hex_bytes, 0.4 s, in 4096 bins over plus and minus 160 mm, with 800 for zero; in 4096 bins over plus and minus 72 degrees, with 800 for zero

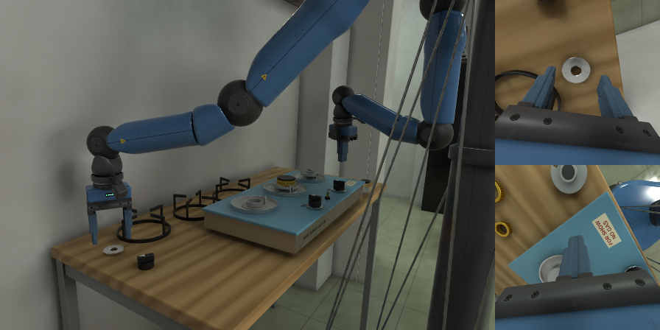R 353 243 1250, 9 99 10, 52 4 -85, 0. L -318 349 776, 0 100 0, -89 0 -45, 64. Base. Camera 394, 0 22 98, 100 -2 0

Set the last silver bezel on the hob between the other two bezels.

87580485D7E880F7E093080080080080080080051B800800800
